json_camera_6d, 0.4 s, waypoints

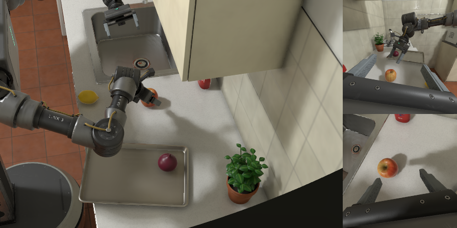R -90 -69 1886, 33 20 92, 77 51 -39, 94. L -194 -338 1942, 26 78 -56, -95 31 -1, 110. Camera 1510, 5 -65 -76
{"right": {"position": [-0.090, -0.069, 1.886], "rotation": [0.549, -0.836, -0.015, 0.766, 0.511, -0.389], "gripper": 0.094}, "left": {"position": [-0.194, -0.338, 1.942], "rotation": [-0.169, -0.536, -0.828, -0.950, 0.313, -0.009], "gripper": 0.110}}

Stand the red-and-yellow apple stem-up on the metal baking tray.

{"right": {"position": [-0.102, -0.104, 1.929], "rotation": [0.494, -0.869, 0.022, 0.822, 0.459, -0.336], "gripper": 0.094}, "left": {"position": [-0.195, -0.338, 1.941], "rotation": [-0.169, -0.536, -0.827, -0.950, 0.313, -0.009], "gripper": 0.110}}
